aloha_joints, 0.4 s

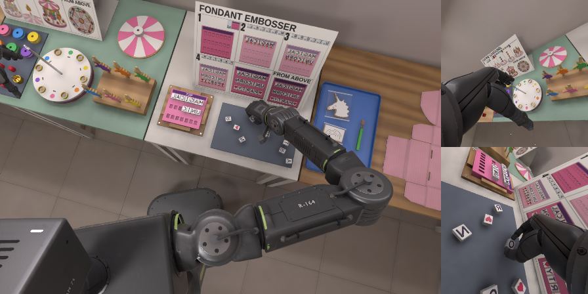R joints 89 90 -126 109 88 -19 -17, 401 -389 26, 0 0 -100, 87 50 0, 12, tips 13 22 104, 13 57 105, 5 36 62, -9 34 55, -18 33 50. L joints 132 54 -114 116 83 -70 62, 510 204 350, 0 0 -100, -100 0 0, 81, tips 13 10 103, 18 -89 104, 3 -90 105, -11 -90 102, -24 -88 86. Torso joints 781. Base. Camera 140 -239 909, 20 -2 -98, -17 -99 -1
[2.298, 0.950, -1.994, 2.020, 1.455, -1.230, 1.080, 1.00, 0.013, 0.010, 0.103, 0.018, -0.089, 0.104, 0.003, -0.090, 0.105, -0.011, -0.090, 0.102, -0.024, -0.088, 0.086, 1.558, 1.570, -2.199, 1.906, 1.543, -0.333, -0.292, 0.15, 0.013, 0.022, 0.104, 0.013, 0.057, 0.105, 0.005, 0.036, 0.062, -0.009, 0.034, 0.055, -0.018, 0.033, 0.050, 0.781, 0.000, 0.000, 0.000]

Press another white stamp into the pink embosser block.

[2.298, 0.950, -1.994, 2.019, 1.455, -1.230, 1.079, 1.00, 0.013, 0.010, 0.103, 0.018, -0.089, 0.104, 0.003, -0.090, 0.105, -0.011, -0.090, 0.102, -0.024, -0.088, 0.086, 1.558, 1.571, -2.198, 1.906, 1.546, -0.334, -0.296, 0.06, 0.012, 0.027, 0.104, 0.013, 0.051, 0.105, 0.005, 0.036, 0.062, -0.009, 0.034, 0.055, -0.018, 0.033, 0.050, 0.781, 0.000, 0.000, 0.000]
